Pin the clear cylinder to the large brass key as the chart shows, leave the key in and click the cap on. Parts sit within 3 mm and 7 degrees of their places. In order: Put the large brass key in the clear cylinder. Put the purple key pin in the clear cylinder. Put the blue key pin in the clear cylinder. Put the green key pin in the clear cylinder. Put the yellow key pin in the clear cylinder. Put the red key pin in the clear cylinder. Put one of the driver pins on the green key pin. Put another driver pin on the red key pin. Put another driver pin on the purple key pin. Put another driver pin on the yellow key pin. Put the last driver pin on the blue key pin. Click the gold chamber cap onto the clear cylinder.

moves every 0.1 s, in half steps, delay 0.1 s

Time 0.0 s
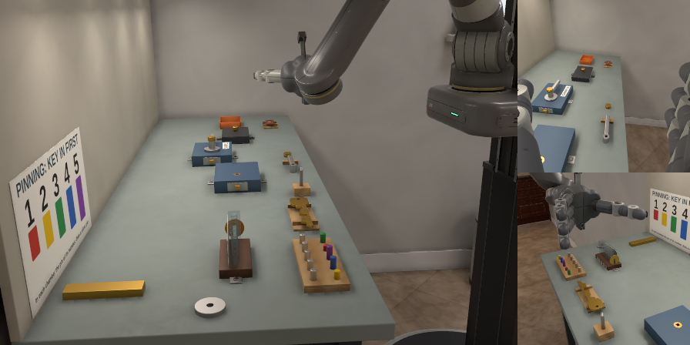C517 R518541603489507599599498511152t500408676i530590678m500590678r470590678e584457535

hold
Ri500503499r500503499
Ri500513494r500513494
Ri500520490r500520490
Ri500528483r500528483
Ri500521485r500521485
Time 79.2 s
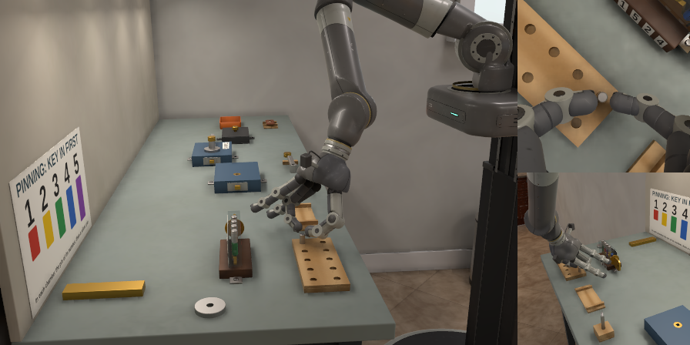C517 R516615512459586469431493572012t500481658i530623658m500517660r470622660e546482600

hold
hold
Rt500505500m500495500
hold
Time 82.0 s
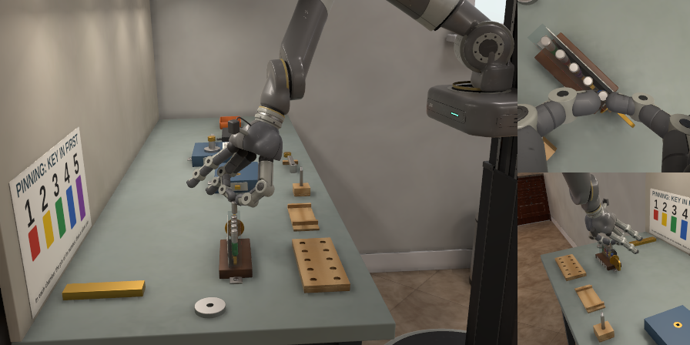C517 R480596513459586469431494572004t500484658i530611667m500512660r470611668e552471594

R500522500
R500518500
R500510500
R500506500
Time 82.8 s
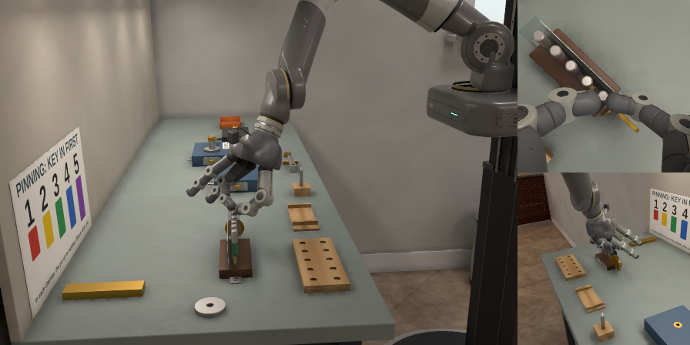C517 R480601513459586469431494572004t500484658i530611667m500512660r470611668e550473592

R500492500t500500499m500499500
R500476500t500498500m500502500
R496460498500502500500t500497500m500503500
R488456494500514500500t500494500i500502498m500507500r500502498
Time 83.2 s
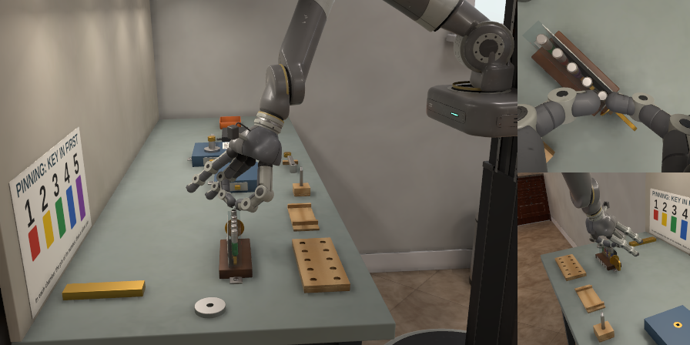C517 R479596513459586469432494573007t500483658i530611667m500513660r470611668e552470593

R480462486500526500500t500487501i500508494m500514500r500508494
R474472481500532498500t500488501i500510492m500513500r500510492
R474480481500534498500t500491500i500510493r500509493
R472486483500536500500t500495500i500506495r500507495
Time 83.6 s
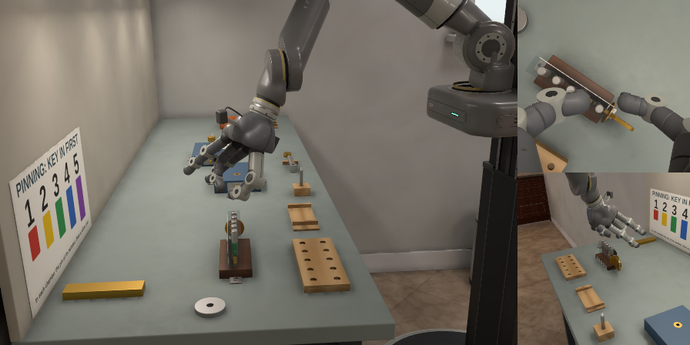C517 R474589510454586479450495587032t500472658i530620660m500527660r470620661e554467584

R470488481500536500500i500504497
R471492479500532500500r500502498
R472496483500526500500i500501499
R484498492500514500500
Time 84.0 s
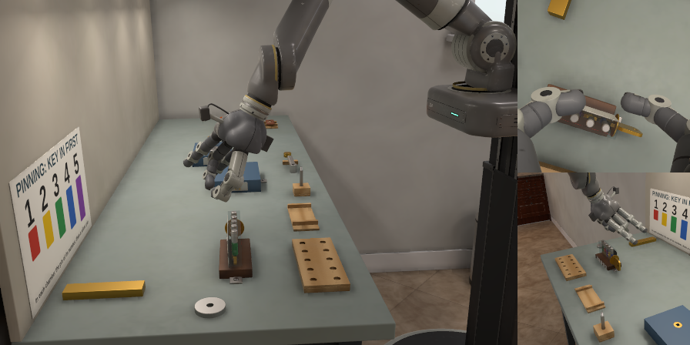C517 R468587506451586490473495596036t500469658i530625657m500528660r470624658e553469574

hold
R500498500i500503497
hold
B501500501
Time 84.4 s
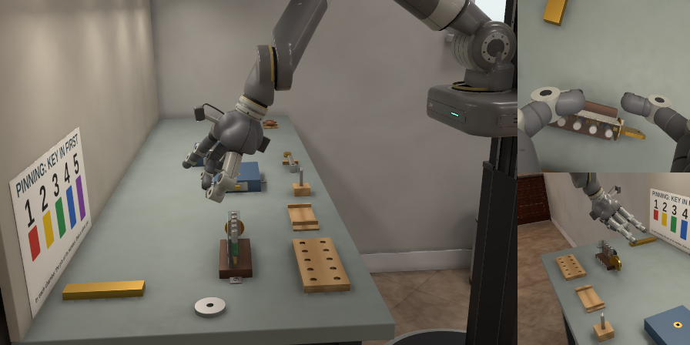C517 R467587505451586491475495597036t500469658i530622660m500528660r470624657e553470573

B509500507
B524500517
Ri500504496 B538501527
R494506496 B547501534
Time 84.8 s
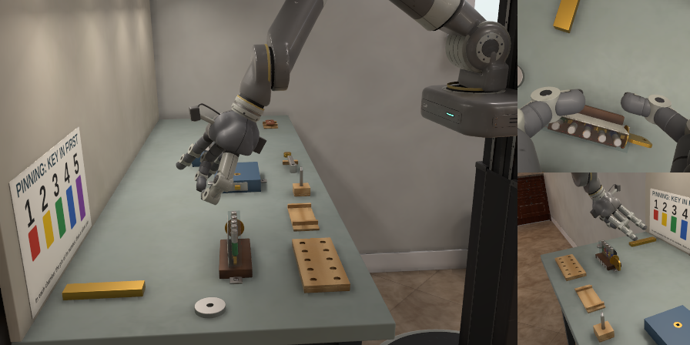C517 R462587496451586488470495595036t500469658i530622660m500528660r470624657e544469568

B550502535
Ri500503497 B545501532
B535501524
Ri500503497 B520500514
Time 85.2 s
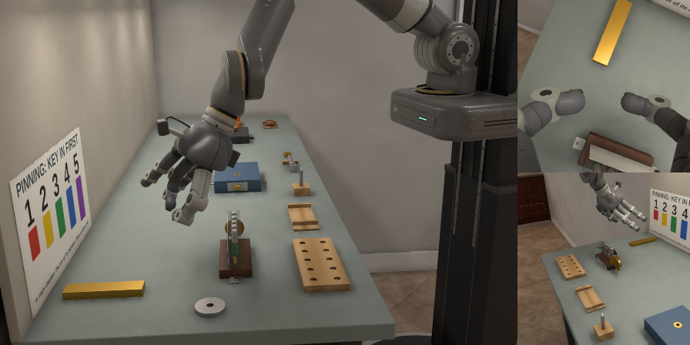C517 R452588474452587484461495592036t500469658i530621660m500528660r470624657e527470554

R504496504
hold
Ri500503497
hold
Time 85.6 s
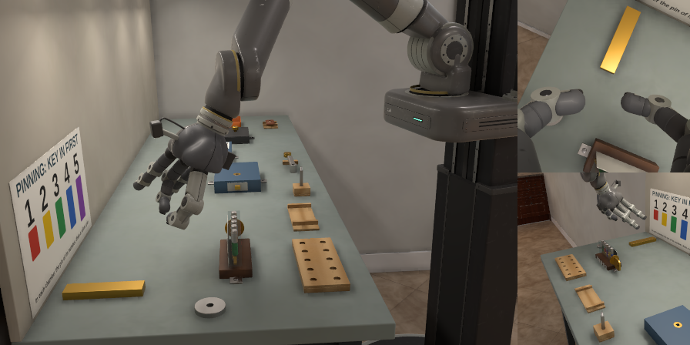C517 R452587473452586484460495592036t500469658i530621661m500528660r470624657e526470553

hold
R500500500i500503497
hold
Ri500503497
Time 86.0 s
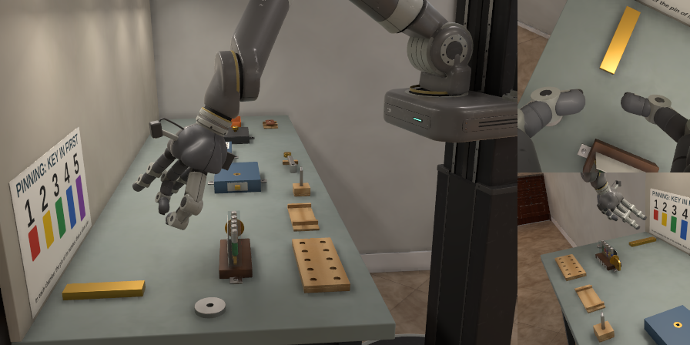C517 R451587473452586484460495592036t500469658i530619662m500528660r470624657e526470553

Ri500503497
Ri500506494
R490504500500502500500i500507494
R470514497500508498500
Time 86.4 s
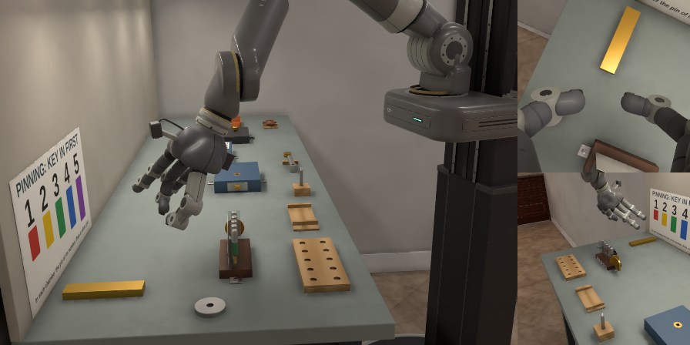C517 R451588473452586484461495592036t500469658i530619662m500528660r470624657e525470553

R450526495500516498500i500505496
R432536494500524498500i500503498
R426544492502528496500
R426550490502532496500
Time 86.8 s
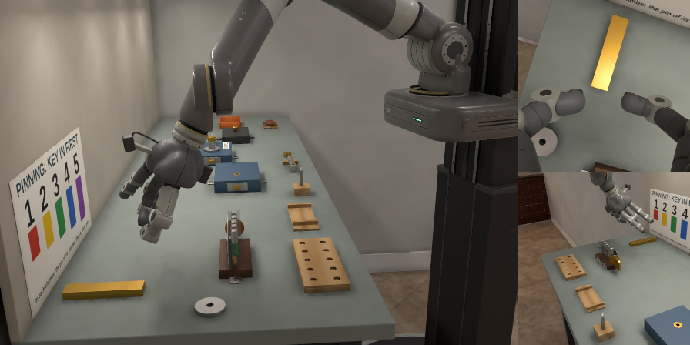C517 R437595472453588493476495597036t500469658i530624657m500528660r470624657e519484546

R430556492502530498500
R438562494500524500500
R454562497500516500500
R470556497500508502500
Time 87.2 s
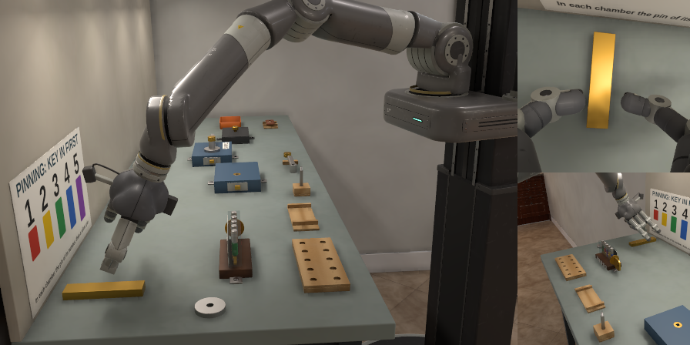C517 R424609471455589502495495600036t500469658i530624658m500528660r470624657e515506536

R484546498
R494536498
R498526500
R500520500
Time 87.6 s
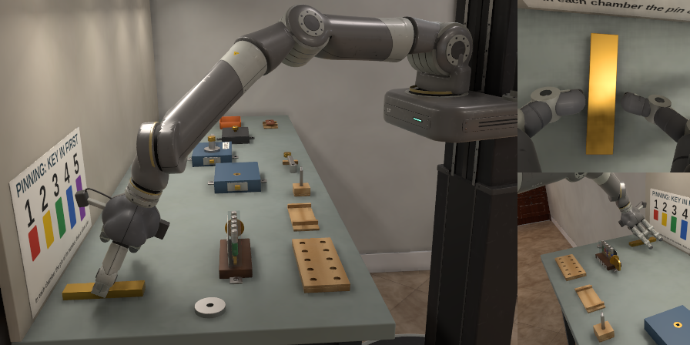C517 R421617471454589503496495600036t500469658i530624658m500528660r470624657e515515534

R500514500
hold
hold
hold
R500500500
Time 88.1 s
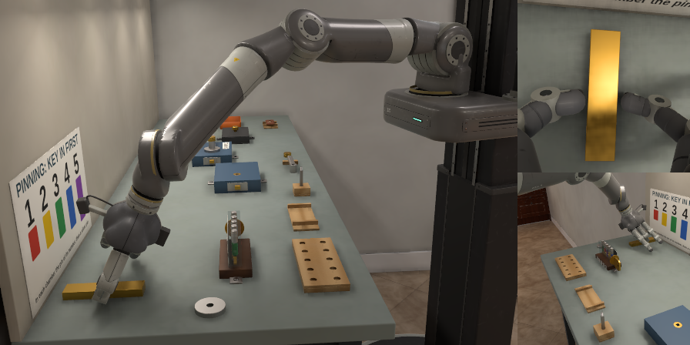C517 R421619471454589503496495600036t500469658i530624658m500528660r470624657e515516534

hold
R500500500500500498500
R498500500
hold
R500502500
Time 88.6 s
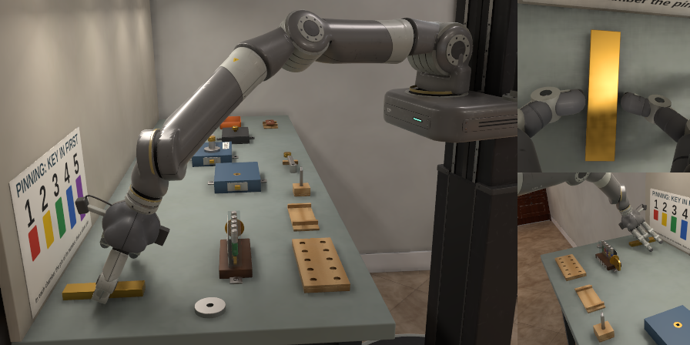C517 R421619471454589503496495600036t500469658i530624658m500528660r470624657e515517534

hold
hold
Rt500505500m500495500
Rt500513500m500488500
Rm500488500
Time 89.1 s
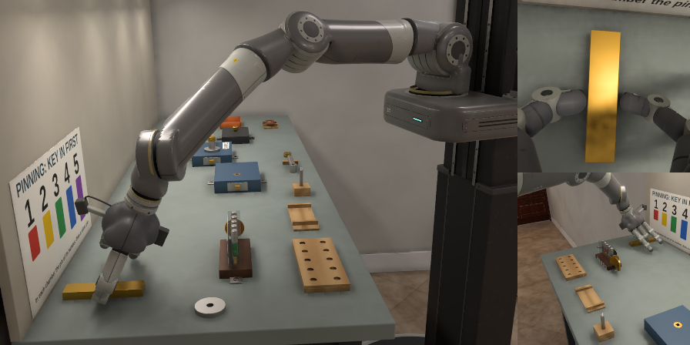C517 R421619470454589503496495600027t500473658i530624658m500524661r470624657e515517534

Rt500506500m500494500
Rt500498498m500496497r500499501
Rt500500496i500497502m500492494r500496504
R502502500t500500497i500494505m500493495r500494505
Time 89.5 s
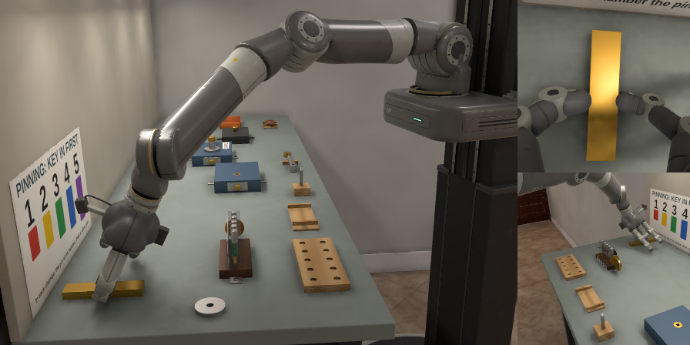C517 R421619471454589503496495600025t500474659i530623659m500522661r470623658e515517534

R502490500t500503498i500494505m500493497r500492506
R500478500t500505498i500496503r500492506
R500460502500494500500i500496503m500493498r500492506
R502446502500488500500i500496502m500492497r500492505
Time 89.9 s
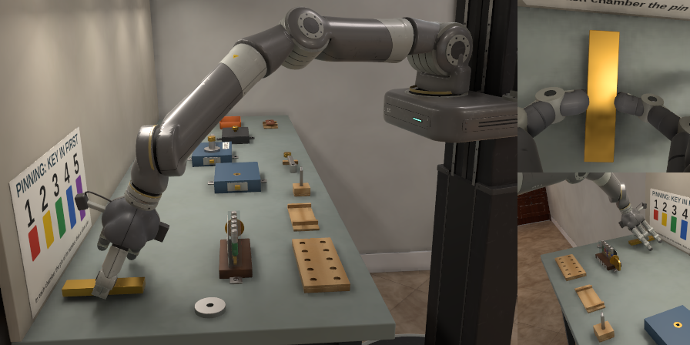C517 R421615470454589502494495600025t500473658i530612668m500521661r470614665e515513535

R508436508500478500500i500498501r500492505
R518434510500468500500i500499500r500492505
R524438517500464500500i500502499r500492505
R531450521500464498500r500492504
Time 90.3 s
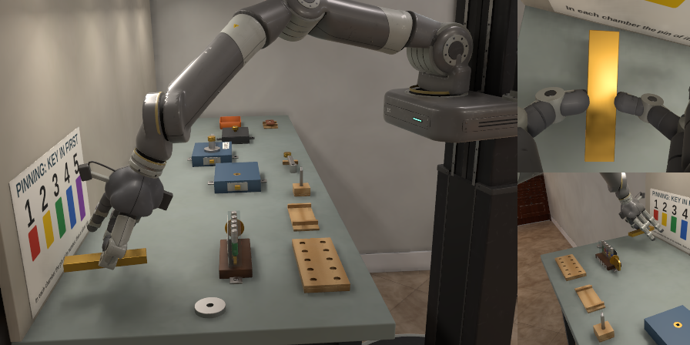C517 R425601472454589492472494596025t500473658i530604673m500521661r470604672e514497546

R537460521500464498500r500491504
R539468523500464498500
R539474523500464498500
R539480523500464498500
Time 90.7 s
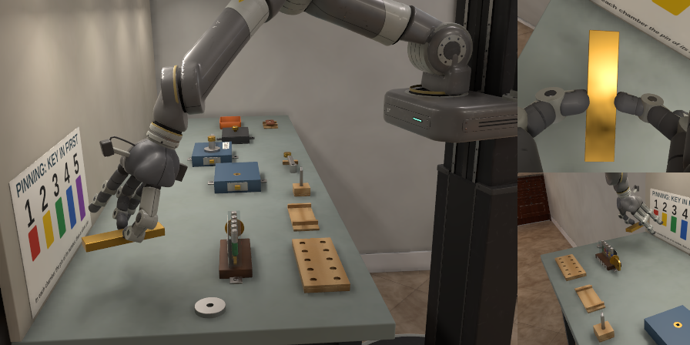C517 R433593477459589480447494584025t500473658i530607671m500521661r470596675e514486561

R539484525500464498500
R541486525500464498500
R541488525498464498500
R541492523498464498500
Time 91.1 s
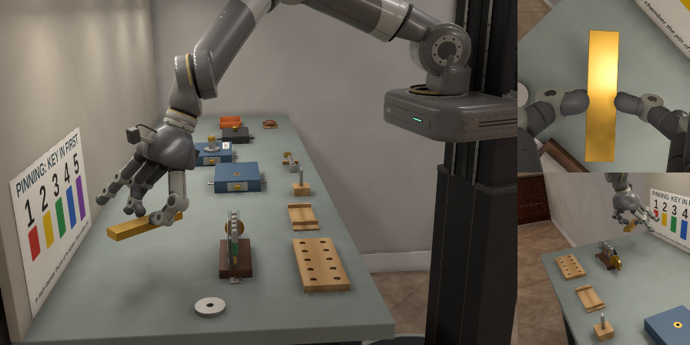C517 R443590482466589469425494566025t500473658i530607671m500521661r470595675e515483576

R541494525500464498500
R541494525500464500500
R543494525500464500500
R545496525500464498500
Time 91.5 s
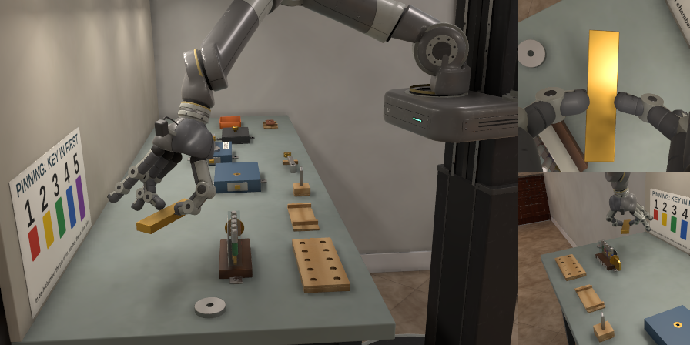C517 R453588487475589461410493543025t500473658i530607671m500521661r470595675e515485591

R545500525500464498500
R547500527500464498500
R551502529500464498500
R555504529500464498500
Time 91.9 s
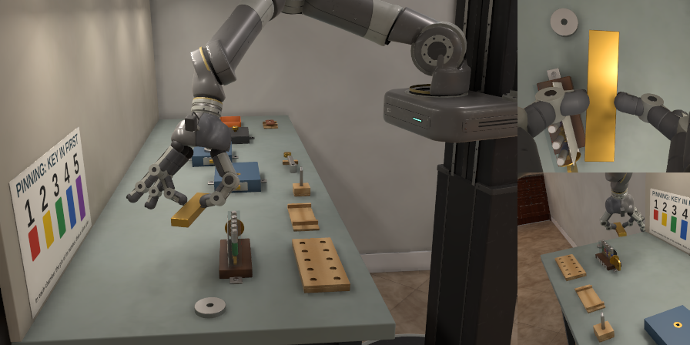C517 R464588493487589456402494516025t500473658i530607671m500521661r470595675e516490605

R559510531500466498500
R559514531500472498500
R551518527500484498500
R540520519500494498500
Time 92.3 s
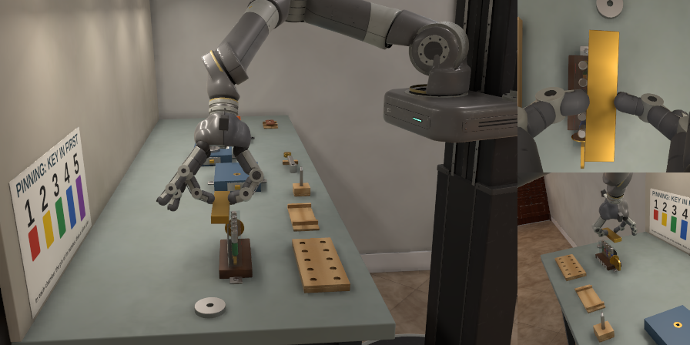C517 R477591500496589454400494496025t500473658i530607671m500521661r470595675e518495615

R522520511
R508520504
hold
R500504500
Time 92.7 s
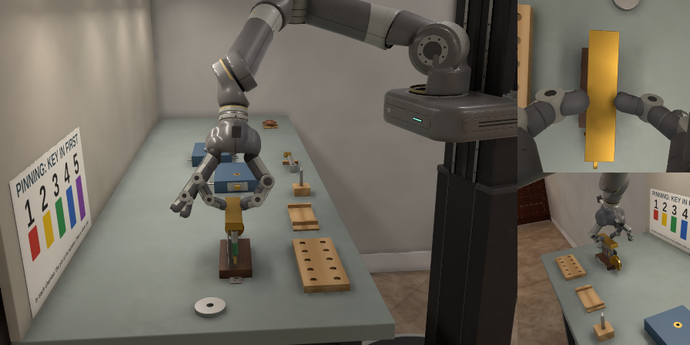C517 R480595501497589454400494496025t500473658i530607671m500521661r470595675e518496617

hold
hold
R500502498502502500500
R502504498504502500500
R502506498
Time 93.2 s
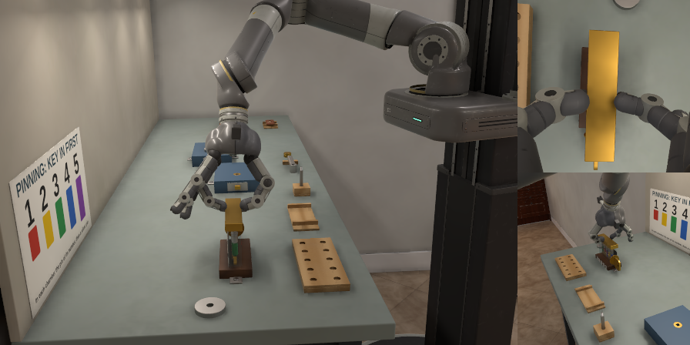C517 R480595501497589455400495496025t500473658i530607671m500521661r470595675e518495615

R500510498
R500510500
R500508500
R500506500
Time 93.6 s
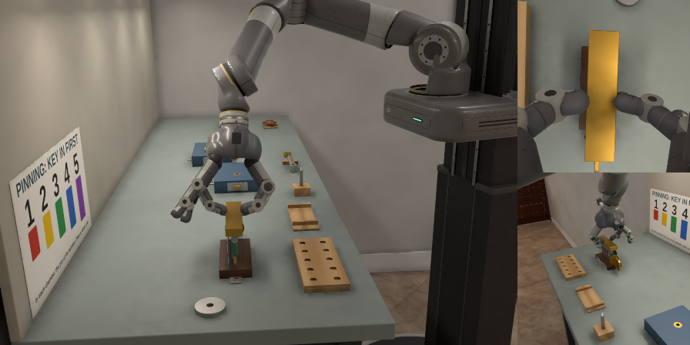C517 R480597500497590456400495496025t500473658i530607671m500521661r470595675e517496615

R500504500
R500504502
R500504502
R500502500
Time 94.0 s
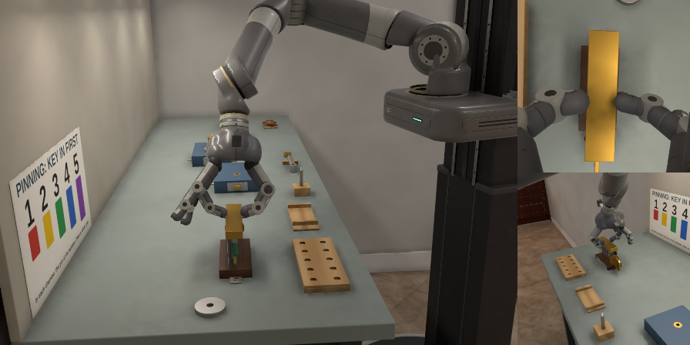C517 R480599500497590456400495496025t500473658i530607671m500521661r470595675e517497615

R500502500
hold
hold
R500504500t500508497i500502498m500487493r500503499
R500506500t500512495m500481489
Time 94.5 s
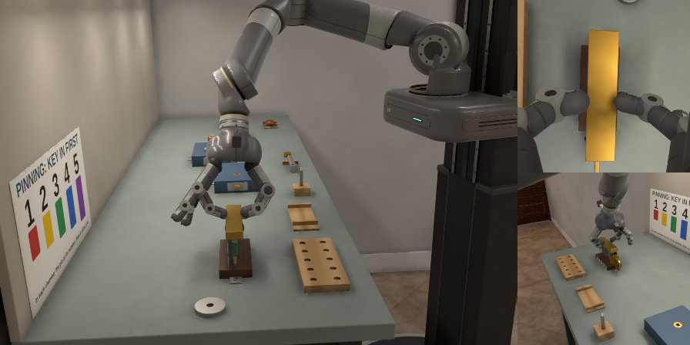C517 R480599500497590456400495496025t500473658i530607671m500521661r470596675e517497614

R500510500t500513494i500502499m500479488r500501500
R500516500i500503498r500498501
R500520500
R500524500r500498501
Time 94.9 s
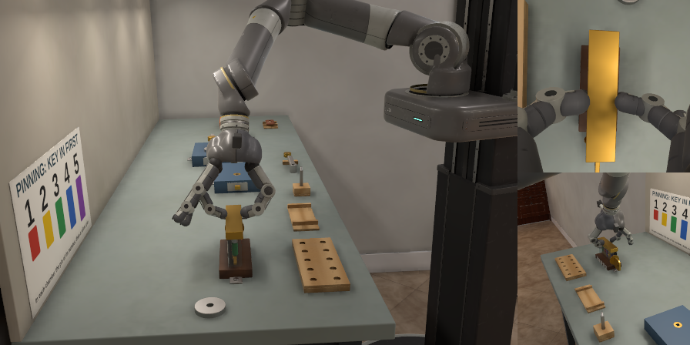C517 R480599500496589455400494497025t500474657i530605672m500522660r470596675e517497614

R498526500
R498526502
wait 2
R500516502
R500508502
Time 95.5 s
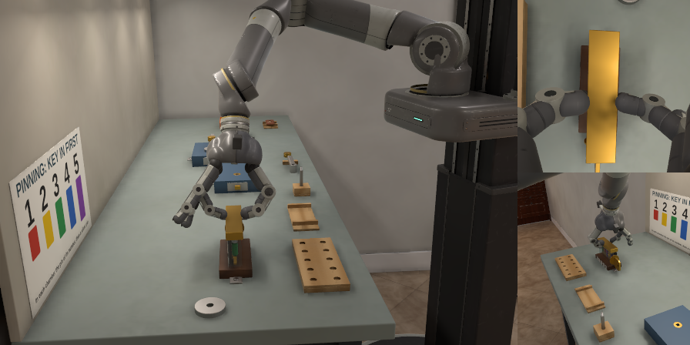C517 R480600500496589455400494497025t500473657i530605672m500522660r470595676e517497614

R500504502
R500500502
R500500502500500500500
hold
hold
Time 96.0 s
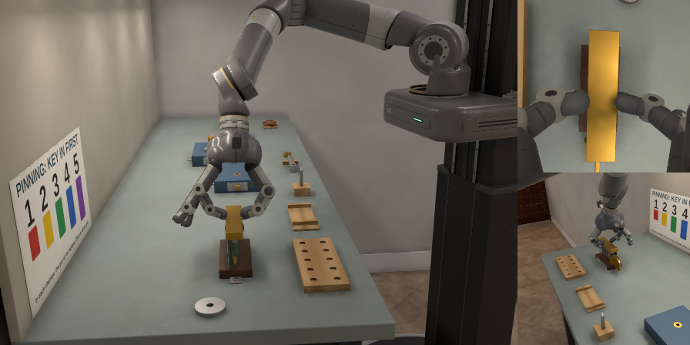C517 R480599500497590456400495497025t500474658i530605672m500522661r470595676e517497614

Rt500510496i500502498m500483492r500499501
Rt500508497m500486494
R500498502t500506498m500488495
R500496500t500505498m500490496
R500494500t500504498m500491496
R500492500i500507496m500492496r500501499
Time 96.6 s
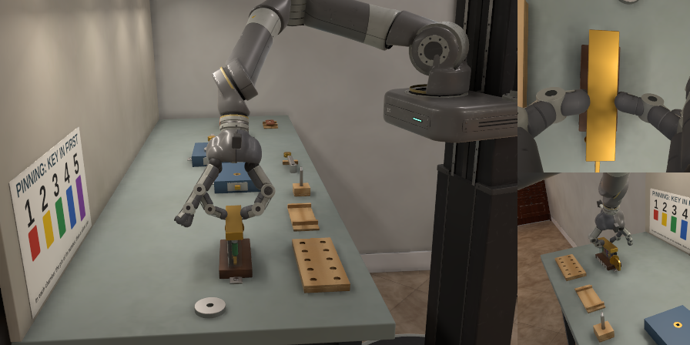C517 R480599500497590456400495497025t500474658i530601674m500521661r470595677e517497614

R500492500t500504498i500508495m500493496r500503498
R500490500t500503498i500509494m500494497r500505497
Ri500507495r500507497
Ri500507495m500495497r500507497
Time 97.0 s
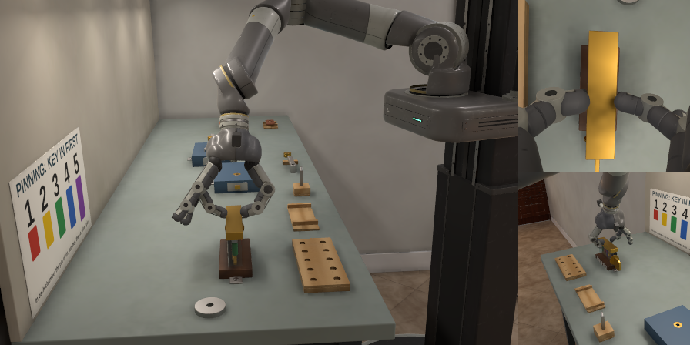C517 R480598500497590456400495497022t500473658i530607671m500519660r470598675e517496615

Rt500503499i500507495m500498499r500506497
Ri500507495m500499500r500504497
Rt500504501i500516487m500500502r500521485
Rt500505501m500500502
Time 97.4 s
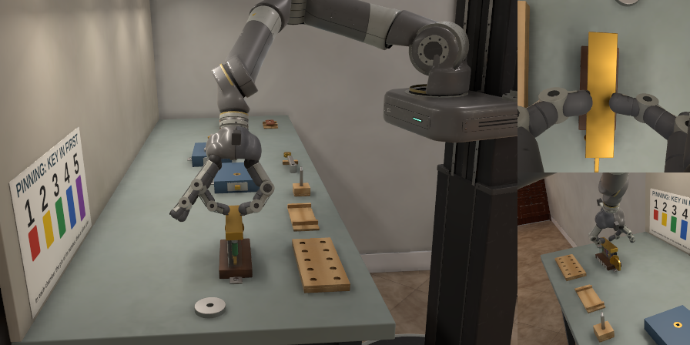C517 R480597500497590456400495497015t500477657i530611668m500516658r470606671e518496615

Rt500505501
Rt500501500i500505495m500497499r500503498
Rt500499499i500504497m500498498
Rt500493500i500504496m500506500r500499501
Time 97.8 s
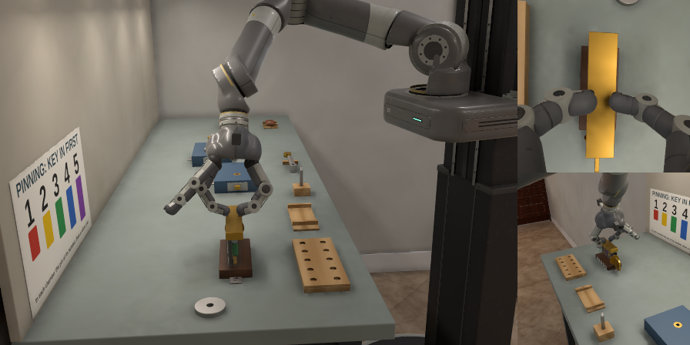C517 R480598500497590456400495497011t500481658i530620661m500515660r470623658e517496615

Rt500486500m500517501r500502498
Rt500484501m500519501
Rt500488501i500501499r500503497
hold
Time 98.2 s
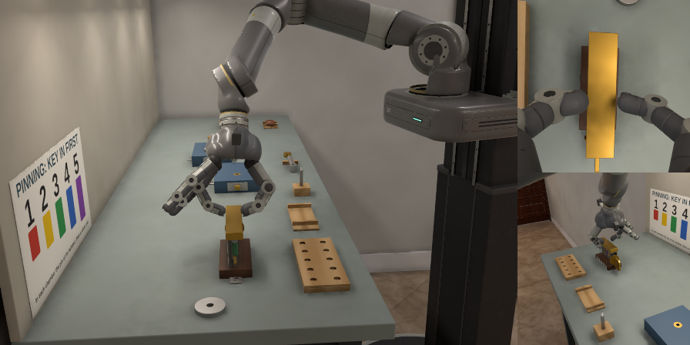C517 R480598500497590456400495497039t500468658i530624657m500530660r470622660e517496615

R500492500r500504496
R502474502
R506452504t500500499
R514432506
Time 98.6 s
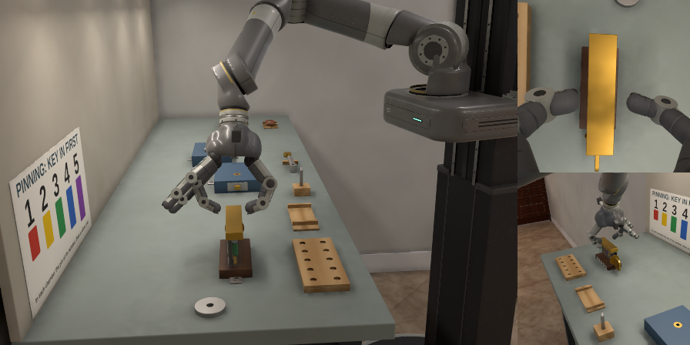C517 R480594501497590456400495497048t500463658i530625657m500534660r470622659e519493616

R526422513
R535418521
R545424527
R553434531
